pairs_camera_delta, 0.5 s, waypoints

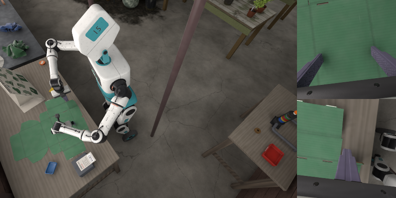R -703 13 1397, -10 50 86, 84 -42 35, 0. L -673 234 1319, -29 19 94, 84 -41 34, 126. Base. Camera 1329, 10 -51 -85

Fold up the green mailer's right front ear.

R: position x=+39 y=+65 z=-17 rotation rx=-0.3 ry=+0.4 rz=-0.3 | L: position x=+0 y=+7 z=+18 rotation rx=+0.0 ry=-0.5 rz=-0.8 grip=+1 | base forward=+0 left=+0 turn_left=+0.0
